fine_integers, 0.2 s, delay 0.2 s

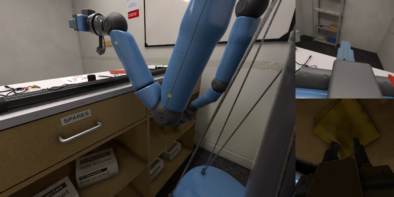R 462 -322 440, 50 25 -83, 45 -90 0, 38. L 577 322 1145, 97 20 12, 20 -98 0, 0. Camera -39 567 1041, 64 -69 -34, -74 -67 -2
46169,-32189,44009,-28055,-6598,-8614,3808,57662,32186,114487,-19730,-2053,-22349,0

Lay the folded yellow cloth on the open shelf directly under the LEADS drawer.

45948,-31338,44823,-29059,-3186,-9472,3808,57642,32174,114490,-19725,-2057,-22352,0
